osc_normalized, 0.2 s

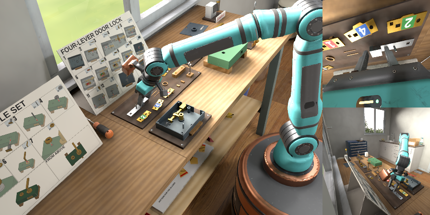R 550 484 886, 34 6 -94, -18 98 0, 46. Camera -285 1117 1737, 57 -50 -65, -69 -72 -5

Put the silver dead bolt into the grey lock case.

[0.000, -0.001, -0.002, 0.000, 0.000, 0.000, 0.89]
